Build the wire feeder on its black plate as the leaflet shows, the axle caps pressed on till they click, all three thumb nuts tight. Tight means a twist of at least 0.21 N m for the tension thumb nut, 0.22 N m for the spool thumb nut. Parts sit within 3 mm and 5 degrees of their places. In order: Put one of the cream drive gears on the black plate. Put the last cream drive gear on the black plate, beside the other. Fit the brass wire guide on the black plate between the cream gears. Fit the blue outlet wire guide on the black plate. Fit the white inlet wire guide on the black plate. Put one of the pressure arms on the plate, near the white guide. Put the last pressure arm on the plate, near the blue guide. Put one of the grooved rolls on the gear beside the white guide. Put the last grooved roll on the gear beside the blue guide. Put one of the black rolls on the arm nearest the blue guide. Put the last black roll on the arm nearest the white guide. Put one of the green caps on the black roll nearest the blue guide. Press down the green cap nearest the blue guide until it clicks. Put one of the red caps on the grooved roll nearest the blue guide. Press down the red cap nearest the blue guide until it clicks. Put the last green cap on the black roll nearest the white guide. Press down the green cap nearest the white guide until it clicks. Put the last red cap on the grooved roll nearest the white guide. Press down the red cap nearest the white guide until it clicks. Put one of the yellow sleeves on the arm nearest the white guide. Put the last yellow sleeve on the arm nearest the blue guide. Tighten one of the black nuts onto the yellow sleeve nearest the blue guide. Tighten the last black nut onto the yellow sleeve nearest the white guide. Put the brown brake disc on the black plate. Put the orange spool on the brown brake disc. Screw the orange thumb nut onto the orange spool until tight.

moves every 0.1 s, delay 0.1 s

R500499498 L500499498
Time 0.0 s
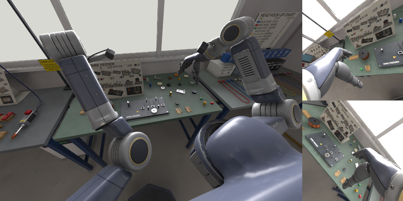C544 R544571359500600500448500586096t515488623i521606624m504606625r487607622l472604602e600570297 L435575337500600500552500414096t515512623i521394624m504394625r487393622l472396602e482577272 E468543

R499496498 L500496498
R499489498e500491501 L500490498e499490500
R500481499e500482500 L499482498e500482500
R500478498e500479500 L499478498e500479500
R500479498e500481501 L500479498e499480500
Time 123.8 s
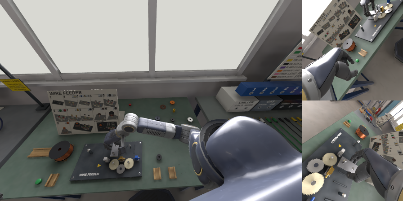C544 R446652305500600499400500496034t515522624i524571626m506571625r490543556l478542551e545624309 L354633247500600500465500406011t514472624i515434625m506457574r490460566l479460559e393609175 E468543

R501504499
R501504500
R502504500
R502505500
R501505500
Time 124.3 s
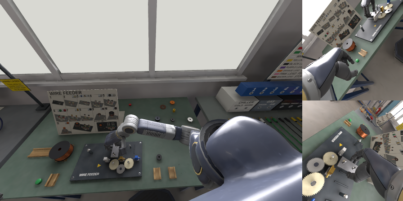C544 R446655305500600499400500496034t515522624i524571626m506571625r490543556l478542551e546625307 L354633247500600500465500406011t514472624i515434625m506457574r490460566l479460559e393609175 E468543

R501504499
R501504499
R502504500
R502504500
R501505500t501522494i499489497m499489496e501499501
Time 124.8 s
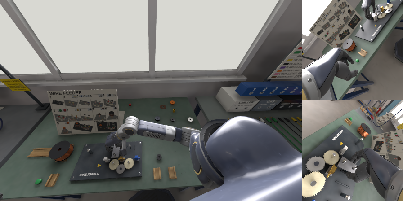C544 R446658305500600499400500496034t515522624i524571626m506571625r490543556l478542551e546626306 L354633247500600500465500406011t514472624i515434625m506457574r490460566l479460559e393609175 E468543

R501505499t500507499i500496499m500496499
R501504500t500499500i500501500m500501500
Rt500499500i500503500m500503501
R502503500t500498499i500504500m500505501
Rt500497499i500505500m500506501
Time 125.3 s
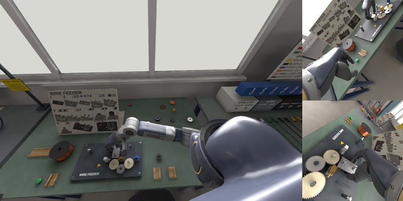C544 R445659305500600500400500496038t515519625i524573625m506571624r490543556l478542551e547626306 L354633247500600500465500406011t514472624i515434625m506457574r490460566l479460559e393609175 E468543

Rt500496500i500505500m500509502r500498504l501498503
Ri500503500m500510502r500499503l500499503
Rt500499501m501512503r500498507l500499504
Rm501506502r500500504l500499502
Rm500500501r500500504l501498504
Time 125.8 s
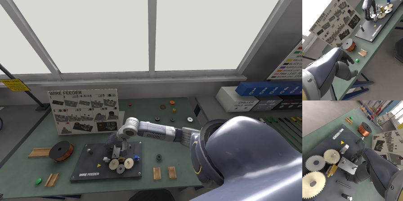C544 R445660305500600499400500497050t515514625i524578625m506581625r490541561l478541555e547626306 L354633247500600500465500406011t514472624i515434625m506457574r490460566l479460559e393609175 E468543

Rt500502500r500500502
R502500499m500499500r500500502l501499503
R502489499m500498500r500500502
R502474499r500500501l500500502
R506463501500498500500r500499501
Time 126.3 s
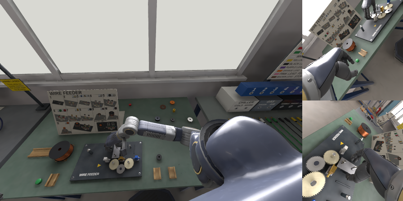C544 R446656305500600499400500496048t515516625i524578625m506579626r490541565l479539559e547626306 L354633247500600500465500406011t514472624i515434625m506457574r490460566l479460559e393609175 E468543

R513460504501496500500t500498500i500502500m500501500
R527472509500491500500
R541488513500486500500e533491499
R548497516500484500500
R550501516500484500500
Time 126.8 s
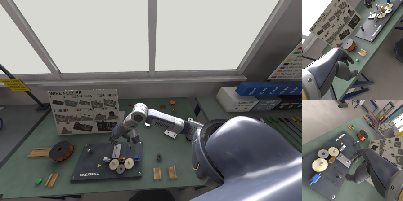C544 R457642309500600500401500483050t515515625i524580625m506580626r490540566l478539560e554620311 L355634247500600500465500406011t514472624i515434625m506457574r490460566l479460559e394609175 E468543

R549501516499484500500
R548501516499484499500
R548501516500483499500
R548501516500483500500
R548501516500484500500e522488495
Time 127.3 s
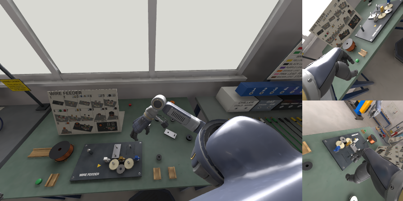C544 R486643318500600500413500451050t515514625i524580625m506580626r490540566l478539560e571617304 L354634247500600500465500406011t514472624i515434625m506457574r490460566l479460559e393609175 E468543

R549501516500484499500e521486497
R549501516500484499500e517486497
R548501517500484499500e516485499
R548502516500483500500e521474503
R547504515500484500500e524464506
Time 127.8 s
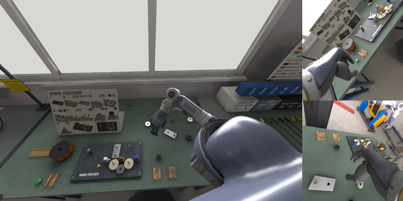C544 R512643327500600501432500427050t515514625i524580625m506580626r490540566l478539560e582610301 L354633247500600500465500406011t514472624i515434625m506457574r490460566l479460559e393609175 E468543

R541509513500487499500e518469505
R531515510500490499500e511478504
R518517506500494500500e505488503
R507515502
R502508500500499499500
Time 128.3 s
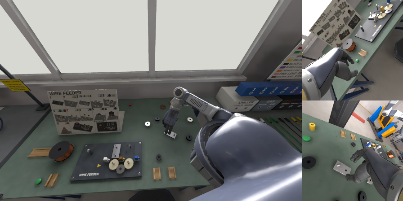C544 R528650333499600500448500415050t515514625i524580625m506580626r490540566l478539560e590597302 L354633247500600500465500406011t514472624i515434625m506457574r490460566l479460559e393609175 E468543

hold
R501500499
hold
R500501499
R500506499
R500513499
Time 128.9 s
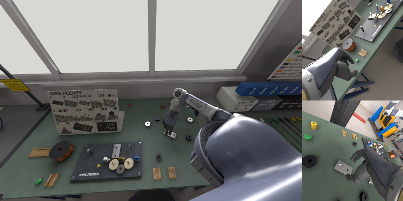C544 R529651333500600500448500415050t515514625i524580625m506580626r490540566l478539560e590597302 L354633247500600500465500406011t514472624i515434625m506457574r490460566l479460559e393609175 E468543

R500518498
R501520498
R501517498
R500512499t500504500i500497500m500496500
R500508499t500512500i500488500m500488500
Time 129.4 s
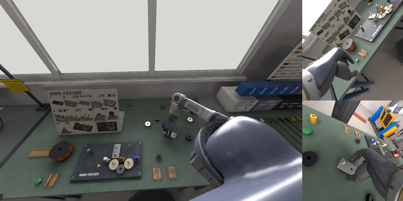C544 R529661332500600500448500415050t515514625i524580625m506580626r490540566l478539560e589602301 L354633247500600500465500406011t514472624i515434625m506457574r490460566l479460559e393609175 E468543

R500504499t500512500i500488500m500487500
Rt500502499i500498500m500498499
Rt501511497i499498499m500497498r500500499l501501499
Rt502523494i499493498m500492496r500500497l501500497
Rt502528492i499488497m499487496
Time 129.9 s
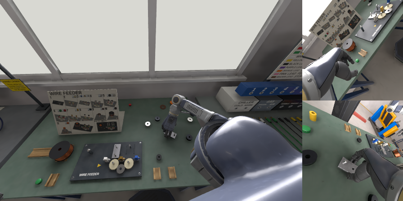C544 R529663332500600500448500415037t515520624i524573625m506573625r490540566l478539560e588603301 L354633247500600500465500406011t514472624i515434625m506457574r490460566l479460559e393609175 E468543

Rr500500497l501500497
Rt502527492i498485497m499485495r500500497l501501497
R501499499
R501492500r500500497l500500498e503494502
R501483500r500501497l500500498
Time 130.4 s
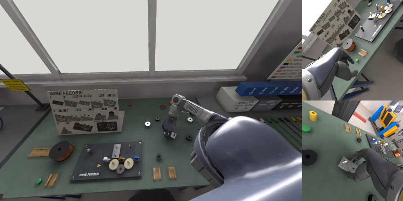C544 R529663332500600500448500415034t516523624i523572625m506572625r490540561l479540555e588603300 L354633247500600500465500406011t514472624i515434625m506457574r490460566l479460559e393609175 E468543

R501478499
R501477499r500501498l500501498
R500482499
R500488499
R500493499t501528491r500501499l500501499
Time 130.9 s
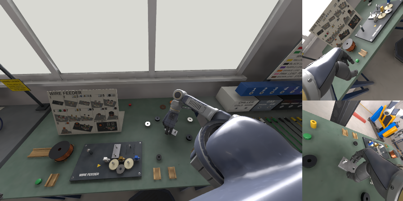C544 R529652332500600501448501415034t516523624i523572625m506572625r490541558l479540552e590598301 L354633247500600500465500406011t514472624i515434625m506457574r490460566l479460559e393609175 E468543

hold
hold
R501500499r500501499
E501500
E516502
E545507
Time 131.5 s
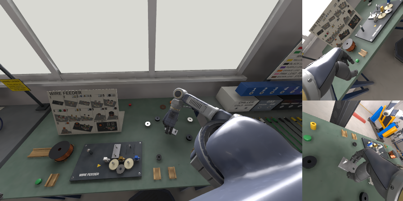C544 R529651332500600500448500415034t515523624i523572625m506572625r490542556l478541551e590598301 L354633247500600500465500406011t514472624i515434625m506457574r490460566l479460559e393609175 E468543

E579512
E603515
E611516
E599514
E569510
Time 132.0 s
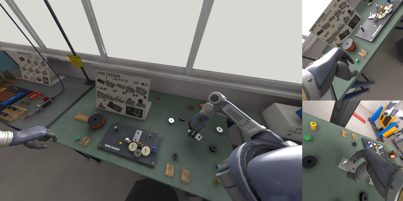C547 R563650315500600500422500437034t515523624i523572625m506572625r490543556l478541551e611597265 L370632294500600500435500424011t514472624i515434625m506457574r490460566l479460559e382608213 E488546

hold
hold
hold
hold
hold
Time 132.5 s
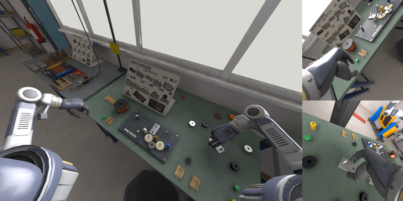C549 R587648291500600500407500463034t515523624i523572625m506572625r490543556l478541551e617596230 L397631329500600500416500446011t514472624i515434625m506457574r490460566l479460559e384607248 E506549

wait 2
B496500496
B484500487
B469500476
B457500466
R500497493501500501500 B448500459
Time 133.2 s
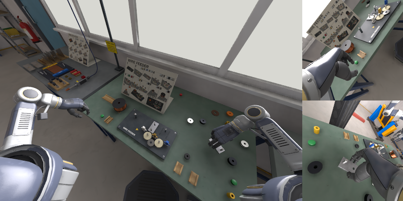C550 R587649290500600499407500463034t515523624i523572625m506572625r490543556l478541551e617595226 L397631327500600499416500446011t514472624i515434625m506457574r490460566l479460559e384606244 E506549

B444501456
B444501456
B450501460
B459500467
B472500477
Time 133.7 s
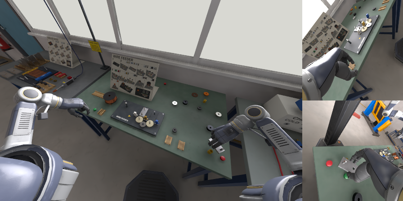C549 R587648292499600501407500463034t515523624i523572625m506572625r490543556l478541551e617596231 L397631330500600500416500446011t514472624i515434625m506457574r490460566l479460559e383607249 E506549

B486500488
hold
R500501504
hold
hold
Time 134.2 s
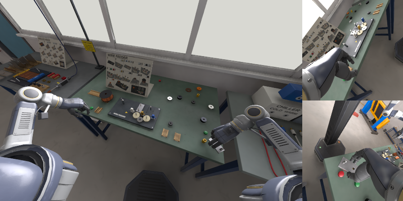C549 R587648292500600500407500463034t515523624i523572625m506572625r490543556l478541551e617596230 L397631329500600500416500446011t514472624i515434625m506457574r490460566l479460559e384607248 E506549

hold
hold
hold
hold
hold
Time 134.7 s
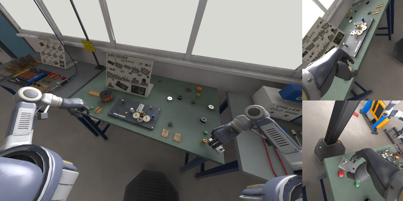C549 R587648292500600500407500463034t515523624i523572625m506572625r490543556l478541551e617596230 L397631329500600500416500446011t514472624i515434625m506457574r490460566l479460559e384607248 E506549

R499487500
R495475502500501500500
R481479511500504500500
R467488522500508500500e499500522
R460495527500509500500e497503527
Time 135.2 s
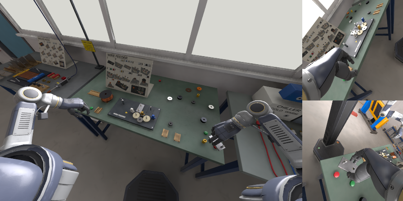C549 R583641294500600500406500466034t515523624i523572625m506572625r490543556l478541551e618594233 L397631329500600500416500446011t514472624i515434625m506457574r490460566l479460559e383607248 E506549

R459498528500509500500e495505528
R458500528500510500500e493506529
R458500527501510500500e491505530
R459500527501510500500e489505530
R459499528501510501500e488503531
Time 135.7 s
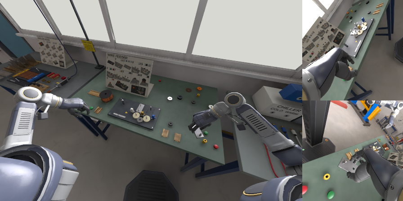C549 R560640310500600499401500483034t515523624i523572625m506572625r490543556l478541551e615596248 L397631329500600500416500446011t514472624i515434625m506457574r490460566l479460559e384607247 E506549

R459500528501510501500e486502532
R459500528501510500500e484501533
R459500528501510500500e482499534
R459500528501509500500e481498533
R460500528501510500500e478498532
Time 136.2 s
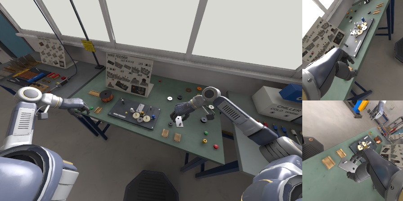C549 R539640324500600499400500500034t515523624i523572625m506572625r490543556l478541551e607597267 L397631329500600500416500446011t514472624i515434625m506457574r490460566l479460559e384607247 E506549

R460500528501510500500e476497531
R459499528501510500500e474495531
R459500528501510500500e471494530
R460500528501510500500e469493528
R461500528501509501500e468493526
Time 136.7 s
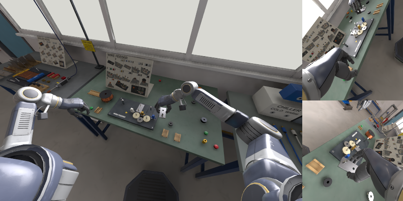C549 R516640340500600499402501519034t515523624i523572625m506572625r490543556l478541551e593594284 L397631329500600500416500446011t514472624i515434625m506457574r490460566l479460559e384607247 E506549

R466502525501508500500
R472504521501507500500
R482507513501505500500
R491508507501503500500
R498505502t502527492i499486496m500486496
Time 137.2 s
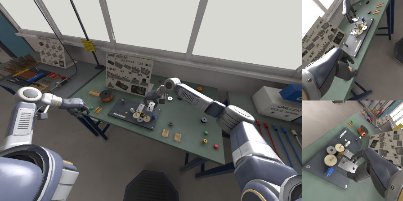C549 R497643354501600499406501534034t515523624i523572625m506572625r490543556l478541551e578592295 L397631329500600500416500446011t514472624i515434625m506457574r490460566l479460559e384607247 E506549

R501502500
hold
R501499499501500500500
hold
hold
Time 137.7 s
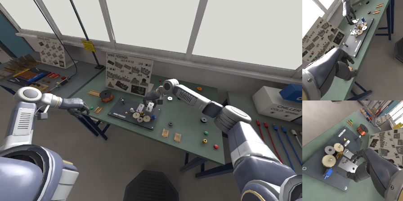C549 R496645356500600500406500535034t514522624i523571625m506572625r490543556l478541551e577593295 L397631329500600500416500446011t514472624i515434625m506457574r490460566l479460559e384607247 E506549

hold
R501500498500501500500
R501501497500502500500
R501502497
R501503498
R501504499
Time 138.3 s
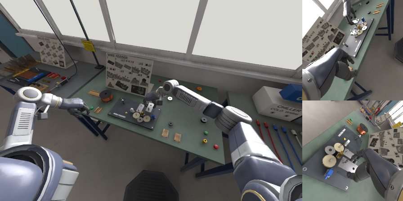C549 R496645355500600500407500537034t514522624i523571625m506572625r490543556l478541551e577593295 L397631329500600500416500446011t514472624i515434625m506457574r490460566l479460559e384607247 E506549

R501505499
R501505498
R501505498
R501504499
R501504499
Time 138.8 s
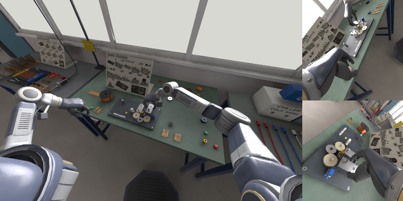C549 R496649355500600500407500537034t514522624i523571625m506572625r490543556l478541551e577595294 L397631329500600500416500446011t514472624i515434625m506457574r490460566l479460559e384607247 E506549

R501505499
R500505499
R500504499
R501504499
R501504499
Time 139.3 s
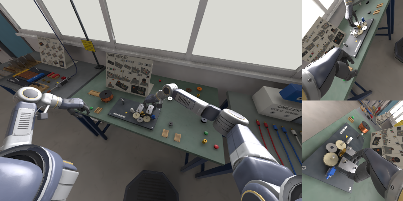C549 R496652355500600500407500536034t514523624i523571625m506572625r490543556l478541551e576596294 L397631329500600500416500446011t514472624i515434625m506457574r490460566l479460559e384607247 E506549

R501505498
R501505498e499500500
R501504499e499499501
R501504500t503527491e498501500
R501505499t503521495i499489498m500489497e498502500
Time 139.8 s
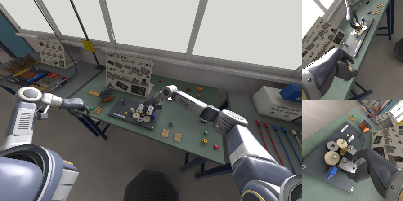C549 R496655355500600500407500537034t514523624i523571625m506572625r490543556l478541551e576597293 L397631329500600500416500446011t514472624i515434625m506457574r490460566l479460559e384607247 E506549

R501504498t501507499i500496499m500496499
R501504498t500499500i500501500m500501500
R501504498t499498500i500502500m500503500
Rt499498500i500504500m500504501
Rt499497500i500505500m500506501
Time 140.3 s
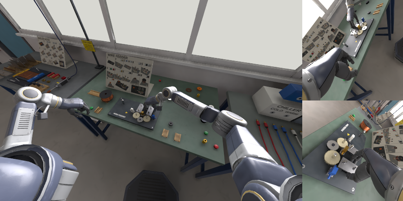C549 R496656355500600501407500537038t515519625i524573625m506572624r490543556l478541551e575598294 L397631329500600500416500446011t514472624i515434625m506457574r490460566l479460559e384607247 E506549

Rt500495499m500508501r500500503l500500503
Rt500497500m500509502r500499504l500499503
Rm500508502r500498507l501498506
R501498499t501500500m500501500
R501488499r499501503l500500503
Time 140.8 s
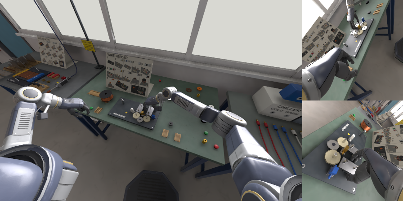C549 R496657355500600500407500537048t514515624i524577625m506579625r490541560l478540555e575598293 L397631329500600500416500446011t514472624i515434625m506457574r490460566l479460559e384607247 E506549

R501475499m500499500r500500502l500500502
R501469499m500498500r500500502
R501470498r500499502
R501476499l500500501e503487504
R501484499
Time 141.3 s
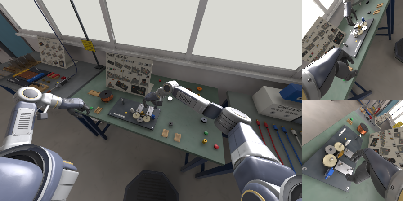C549 R496645355500600500407500537048t515515624i524578625m506578625r490541565l479539559e577593295 L397631329500600500416500446011t514472624i515434625m506457574r490460566l479460559e384607247 E506549

R501492499
hold
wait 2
Ri500502500m500499500
Rt500494501i499509501m499491497
Rt500484501i496516501m499474480
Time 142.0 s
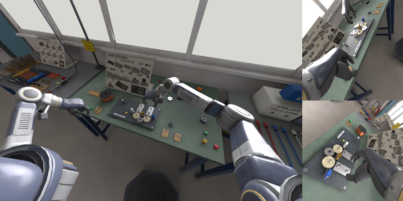C549 R496641355500600500407500537048t515515624i524578625m506578625r490541566l478539559e578591296 L397631329500600500416500446011t514472624i515434625m506457574r490460566l479460559e384607247 E506549

Rt500477499i495522499m500468460
Rt500479498i494519498m501479460
Ri495512498m501493472
Rt500494499
Rm500499494
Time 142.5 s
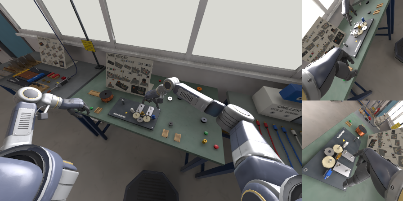C549 R496641355500600500407500537071t515489623i517605624m506545581r490541566l478539559e578591296 L397631329500600500416500446011t514472624i515434625m506457574r490460566l479460559e384607247 E506549

hold
R502493500
R505481502500501500500
R514480509500505500500t500508501i500492501
R528491520500510501500t500511501i500488501
